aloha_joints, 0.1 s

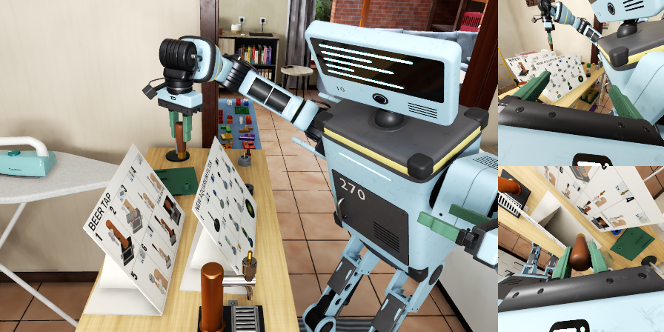R joints 147 45 -100 81 -69 109 15, 509 -321 365, 0 -2 -100, 37 -93 2, 31. L joints 28 50 41 134 -33 80 -39, 258 268 376, 3 -100 -7, -98 -1 -21, 110. Torso joints 446. Base. Camera 904 540 783, -51 -71 -48, -82 57 4
[0.493, 0.880, 0.708, 2.331, -0.579, 1.388, -0.689, 1.00, 2.569, 0.794, -1.750, 1.415, -1.197, 1.903, 0.264, 0.28, 0.446, 0.000, 0.000, 0.000]

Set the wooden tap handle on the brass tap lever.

[0.494, 0.881, 0.709, 2.330, -0.578, 1.387, -0.689, 1.00, 2.551, 0.691, -1.718, 1.400, -1.156, 1.882, 0.196, 0.24, 0.446, 0.000, 0.000, 0.000]
